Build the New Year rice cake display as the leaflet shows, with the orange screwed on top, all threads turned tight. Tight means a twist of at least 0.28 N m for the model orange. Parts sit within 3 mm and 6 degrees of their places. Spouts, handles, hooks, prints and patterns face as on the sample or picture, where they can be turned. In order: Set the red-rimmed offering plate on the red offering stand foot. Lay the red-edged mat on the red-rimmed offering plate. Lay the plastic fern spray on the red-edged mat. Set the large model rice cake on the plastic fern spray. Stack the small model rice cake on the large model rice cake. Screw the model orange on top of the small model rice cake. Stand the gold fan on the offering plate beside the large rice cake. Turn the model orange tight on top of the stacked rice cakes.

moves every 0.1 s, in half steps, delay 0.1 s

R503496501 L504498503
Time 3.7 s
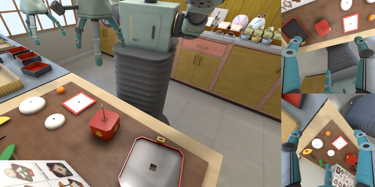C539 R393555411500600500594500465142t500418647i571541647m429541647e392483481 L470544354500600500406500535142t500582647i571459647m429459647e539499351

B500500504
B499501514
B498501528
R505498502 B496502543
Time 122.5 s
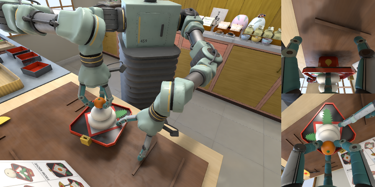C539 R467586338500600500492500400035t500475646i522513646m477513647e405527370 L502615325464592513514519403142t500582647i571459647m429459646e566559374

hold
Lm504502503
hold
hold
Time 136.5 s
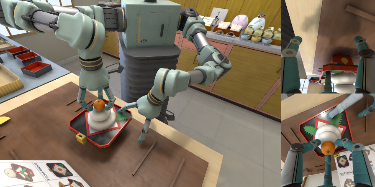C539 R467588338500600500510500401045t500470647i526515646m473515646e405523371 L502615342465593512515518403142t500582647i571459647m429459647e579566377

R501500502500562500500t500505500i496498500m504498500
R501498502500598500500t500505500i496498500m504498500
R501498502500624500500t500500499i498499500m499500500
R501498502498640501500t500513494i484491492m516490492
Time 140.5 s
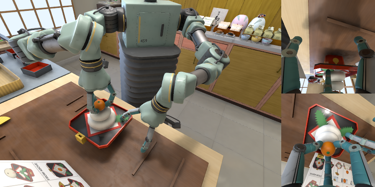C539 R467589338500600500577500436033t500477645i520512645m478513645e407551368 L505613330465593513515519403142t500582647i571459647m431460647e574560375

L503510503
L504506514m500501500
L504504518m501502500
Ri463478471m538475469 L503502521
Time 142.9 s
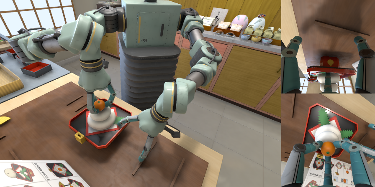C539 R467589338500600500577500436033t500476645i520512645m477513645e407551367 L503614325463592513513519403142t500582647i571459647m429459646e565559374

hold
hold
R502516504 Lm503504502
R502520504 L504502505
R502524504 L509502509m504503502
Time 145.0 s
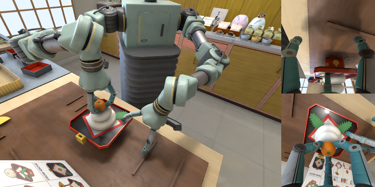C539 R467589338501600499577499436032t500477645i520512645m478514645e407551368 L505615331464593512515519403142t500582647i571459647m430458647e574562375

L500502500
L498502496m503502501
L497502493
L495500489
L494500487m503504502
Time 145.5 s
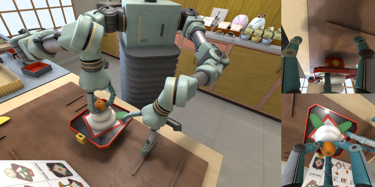C539 R467589337501600499577499436032t500477645i520512645m478514645e407551368 L505615331464593513515519403142t500582647i571459647m430457646e574562375

L493500485m502505502
L495500485
L495500485m501506502
L495500485
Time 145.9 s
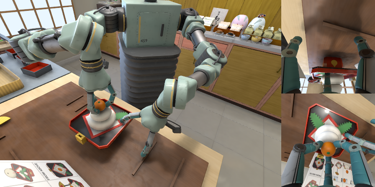C539 R467589337501600499577499436032t500477645i520512645m478514645e407551368 L505615329464592513514519403142t500582647i571459647m431456647e571561375

L492500484m501506501
L494500483m501506501
L492500484m500506501
L493500485
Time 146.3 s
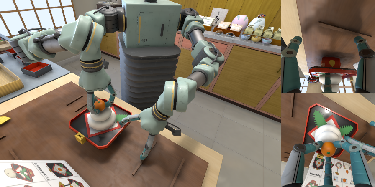C539 R467589337501600499577499436032t500477645i520513645m478514645e407551368 L504615326464592513514519403142t500582647i571459647m430458647e568559374

R500528504 L491502486
L491502486
L490502487
L490502489m501503501
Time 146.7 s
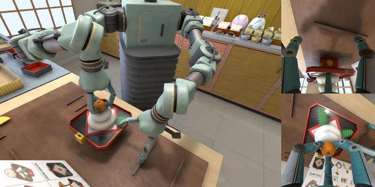C539 R467589337501600499577499436032t500477645i520513645m478514645e407551368 L503615324464592513514519403142t500582647i571459647m429460647e563558374

L491502491
L491502491m500504501
hold
Lm498505500
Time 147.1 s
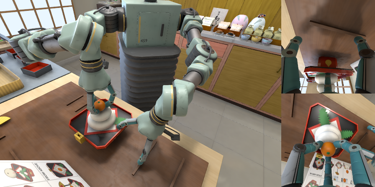C539 R467589337500600499577499436032t500477645i520513645m478513645e407551368 L502615322464592513514519403142t500582647i571459647m431458647e560557374

hold
hold
L497500497
L493500494
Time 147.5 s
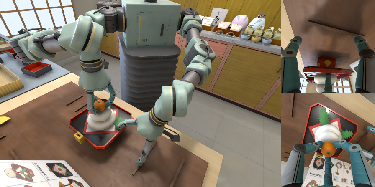C539 R467589337500600499576499436032t500477645i520513645m478513645e407551368 L501615321464592513514519403142t500582647i571459647m429460647e558557374

L490500493
L490500493m499503500
L490500493m499501500
L493500494
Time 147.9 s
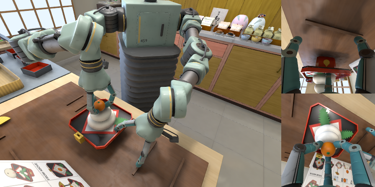C539 R467590337500600499576499436032t500477645i520513645m477513645e407551368 L500615320464592513514519403142t500582647i571459647m429461647e555556374

hold
Lm499500500
hold
hold
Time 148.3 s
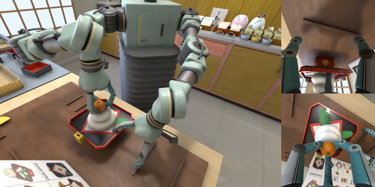C539 R467590337500600499576499436032t500477645i520513645m477513645e407551368 L500615319464592513514519403142t500582647i571459647m429461647e552555375

R502514504t500517493i479487489m523487489 L501496502m499499500
R501502502t500501500i499500500m501500500 L502492504
R501498502t500499500i501500500m499500500 L504490505m500499500
R501496502t500498500i502501500m499501500 L506490508
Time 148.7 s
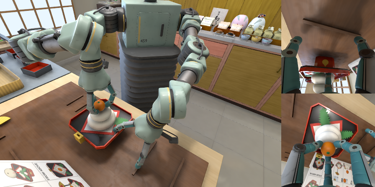C539 R467589337500600500577500436035t500475645i521514645m476514646e407551367 L500614319464593513515519403142t500582647i571459647m428460647e552555375

R502494504t500497500i502501500m498501500 L509492514m500499500
R502492504500494500500t500494500i505503500m495503500 L511494519
R502492504500470500500t500492501i507503501m495503501 L510496522
R502492504500438500500t500494501 L510498522m501500500
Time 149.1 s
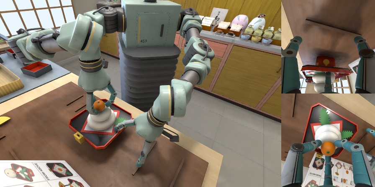C539 R467589337500600500578500437044t500470646i525516645m473516646e407550367 L501614320465593512515519403142t500582647i571459647m428459647e557555374

R502494504500402500500 L508500516
R502496504500376500500 L506502513
R501498502500360500500 L503504507
R501498502500354500500 L503504505
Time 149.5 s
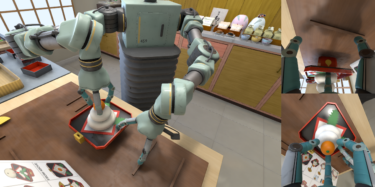C539 R467588337500600501599500485052t500466646i529517646m470517647e406547368 L502614322465593512515519403142t500582647i571459647m429459647e562557374

R501498502500352500500 L502504504
R502498504500350500500
R502498504500350500500 L501502506
R502496504500350500500
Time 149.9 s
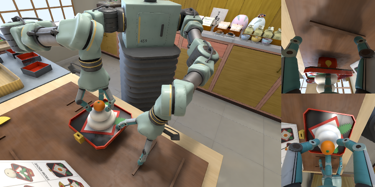C539 R467588337500600501578499563052t500466646i529517646m470517647e405541368 L502615322465593513515519403142t500582647i571459647m428458646e562557374

R502496504500352500500
R501496502500352500500
R501498502500352500500
R501498502500352500500 Lm502501501
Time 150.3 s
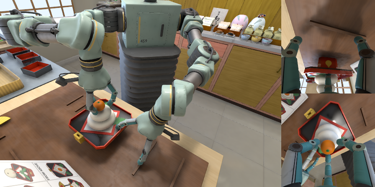C539 R467588337500600501506499600052t500466646i529517646m470517647e405537368 L502615322464593513515519403142t500582647i571459647m428459646e562558374

R502498504499350498500
R502498504499350498500 L502498504
R502496504500350500500 Lm503501501
R501496502500352500500
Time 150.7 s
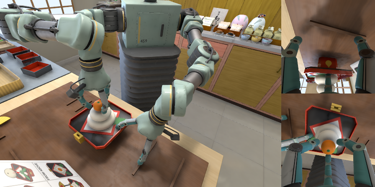C539 R467588337500600500431500572052t500466646i529517646m470517647e405533369 L502615322464593513515519403142t500582647i571459647m428459646e562558374

R501496502500352500500
R501498502500352500500
R502498504500350500500 Lm503501502
R502498504500350500500
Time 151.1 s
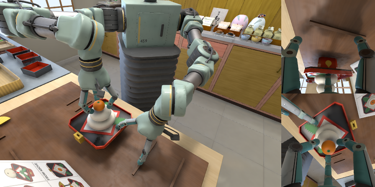C539 R467588337500600500400500498052t500466646i529517646m470517647e405529370 L502615322464593513515519403142t500582647i571459647m428458646e562557374

R502496504500350500500 Lm504502502
R501496502500352500500
R501496502500352500500
R501498502500354500500
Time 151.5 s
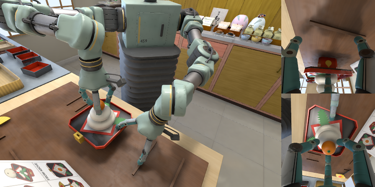C539 R467588337500600500434500425052t500466646i529517646m470517647e405526370 L502615322464593513515519403142t500582647i571459647m428458647e562557374

R503498501500366500500
R502498504500388500500 Lm504502501
R503496503500426500500
R502496504500460500500
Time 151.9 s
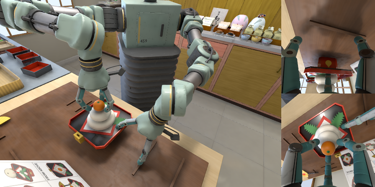C539 R467588337500600500500500400052t500466646i529517646m470517647e405523370 L502615322464593513515519403142t500582647i571459647m429459646e562557374

Lm504503502
hold
hold
Lm505503502
hold
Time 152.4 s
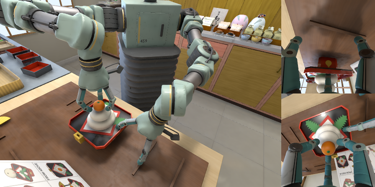C539 R467588337500600500512500401052t500466646i529517646m470517647e405523371 L502615322464593513515519403142t500582647i571459647m429459646e562557374

Rt500501500i499499500m501499500
R501498502t500505500i496498500m504497500
hold
Rt500505500i496498500m504498500
R499500503500502500500t500505500i497498500m504498500 Lm504502502
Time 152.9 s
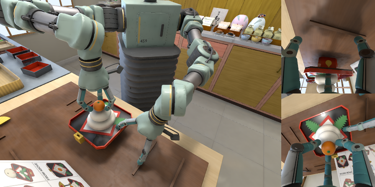C539 R467588337500600500512500401044t500470646i526516646m474515647e405523371 L502615322464593513515519403142t500582647i571459647m429459646e562557374

R499500503500522500500t500505500i497498500m504498500
R501500502500552500500t500505500i497498500m504497500
R502500504500588500500t500505500i501500500m499500500 L503500505m505503503
R502498504500618500500t500509497i488494496m512492495
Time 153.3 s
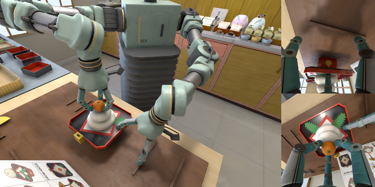C539 R467589337500600500496500400038t500475647i524513647m476514647e405523371 L502615322464593513515519403142t500582647i571459647m429459646e562557374

R501498502501638502500t500521489i472485484m528483483 L503500507
R501498502500646500500t500527484i463480475m536479475 Lm505502502
R501498502500650500500t500522488i468484481m530483481 L503500507
R501496502498650501500 L503500507
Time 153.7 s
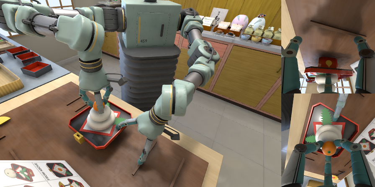C539 R467589337500600501430501429033t500478646i523512646m479512646e405526370 L502615322464592513515519403142t500582647i571459647m428460647e562558374

R501496502500650500500t500523488i468485481m530483481 L504500509m506502502
R501496502500650500500t500526485i464483476m534481476
R499496503500650500500t500529482i461481472m537479472 L504500509m507501502
R499496503501650502500t500531481i459480469m539478469
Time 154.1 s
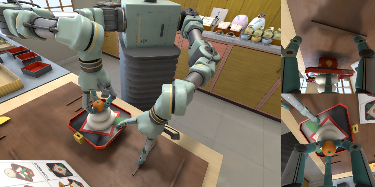C539 R467589337500600500400500504033t500478646i523512646m479512646e404530370 L502615323464593513515519403142t500582647i571459647m428460646e563558374

R500496504501650502500 L504498509
R502496504500650500500 Lm507501502
R502496504498648501500 Lm507502502
R502496504498648501500 L506500508
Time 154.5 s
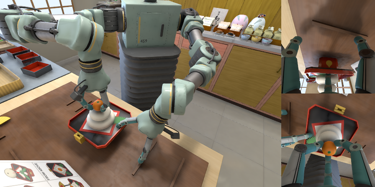C539 R467589337500600501436500577033t500478645i523512645m479512646e404533369 L502615323464593513515519403142t500582647i571459647m429459646e564558374

R502496504500648500500
R502496504500650500500 L506500508
R502496504500650500500
R503496505500650500500 L503500507
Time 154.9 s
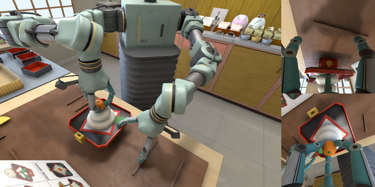C539 R466589337500600500513500599033t500478645i523512645m479513646e404537369 L502615324464593513515519403142t500582647i571459647m429459646e565558374

R504496505500650500500 L504500509m506502503
R504496505500650500500
R503496503500650500500 L504500509
R503496503500648500500
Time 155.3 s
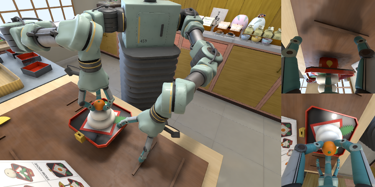C539 R466589337500600500582500557032t500478645i523512645m479513646e405542368 L503615324464593512515519403142t500582647i571459647m429460647e566559374

R503496503500648500500i458481469m539479469 Lm506500502
R503496503500648500500
R503496503500638500500
R505498502500622500500 Lm506499501
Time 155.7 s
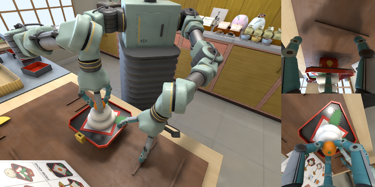C539 R466589337500600501598500478032t500479645i523513645m478513646e406546368 L503615325464592513515519403142t500582647i571459647m429461647e567559374

R505498502500586500500
R504498500498550501500 Lm505498501
L503500505
hold
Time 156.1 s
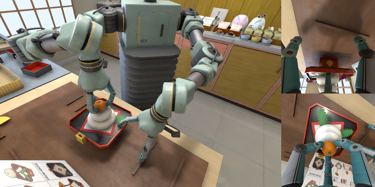C539 R466589337500600501577500436032t500479645i523513645m478513646e407550367 L503615325464593512515519403142t500582647i571459647m430460647e567559374

R503498501500500500500
Lm504499501
L501498506
R502502499 L500492504m503499501
R502506499t500529483m540479469 L502486504
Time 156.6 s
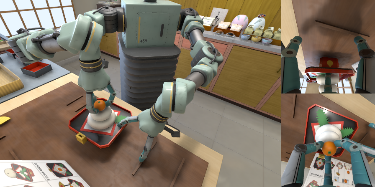C539 R466589338500600501576501435032t500479645i523513645m478513646e407550367 L503615325464593513515519403142t500582647i571459647m430459647e567559374

R502510499 L502480504
R503514501 L506480508m501499500
R504518498 L512482521m497500499e523506502
R504522498 L517488536
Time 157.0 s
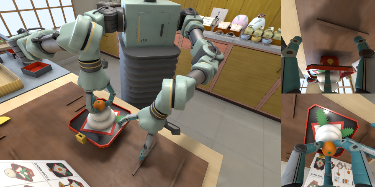C539 R466589338500600500576500435032t500479645i523513645m478512645e407550368 L503612326465593512515519403142t500582647i571459647m433458648e567557374

R505526497t500530481i461478470m539478469 L515494557m497501499
R505528497 L510498570
L502500572
L495502562
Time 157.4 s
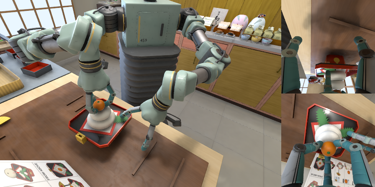C539 R466590338500600500576500435032t500477645i523511644m478510644e407551368 L505611334465593512515518403142t500582647i571459647m430459647e575561375

Ri461480472m538480471 L491506542
L493508523
L496512511
L500514504
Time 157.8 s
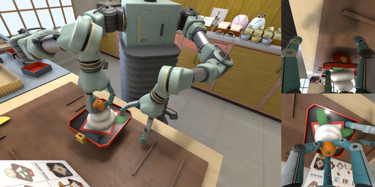C539 R466590338500600500576500435032t500477644i523510644m478510644e407551368 L504612341465593512515518403142t500582647i571459647m429459647e580564376

L501514502
L502512499
L499506498
L497502497
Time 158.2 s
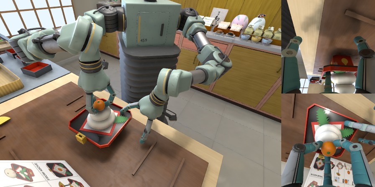C539 R466590337500600500576500435032t500477644i523510644m478510644e407551368 L504615341465593512515519403142t500582647i571459647m429459646e580565377

L494500496
L492500497
L490500498
L488500499
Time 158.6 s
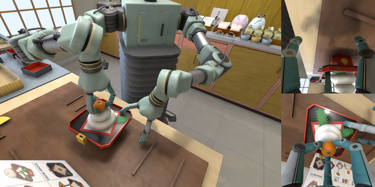C539 R467590337500600500576500435032t500477644i523510644m479511644e407551368 L503615341464593513514519403142t500582647i571459647m430458646e579566377

L487500500m498502500
L487500500
L487502500m496503500
L487502501m495504500
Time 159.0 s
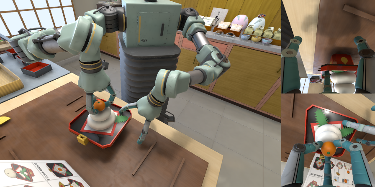C539 R467590337500600500576500435032t500477644i523511644m478511644e407551368 L501615341464592513514519403142t500582647i571459647m433457647e578565377

L486502502m493504499
L486502502
Lm491504498
L491504500m491505498
